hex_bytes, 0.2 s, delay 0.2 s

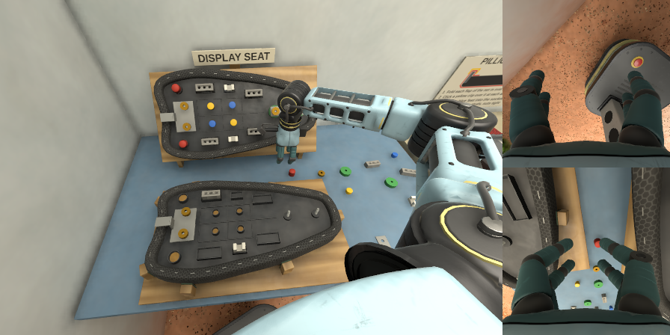R 111 500 476, 1 100 7, 3 -7 100, 36, tips 18 -26 131, 19 26 131, -19 26 131, -19 -26 131. L -285 967 -220, 0 100 0, 54 0 84, 112, tips 19 66 131, 19 -66 131, -19 -66 131, -19 66 131. Base. Head -29 50. Camera 1452, 0 77 64, 100 0 0

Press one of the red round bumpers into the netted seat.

74983BA1C7E78187D5AF4800800800800800800800800800800800800800800800800800800000800800800800800800800800800800800800800800800800800
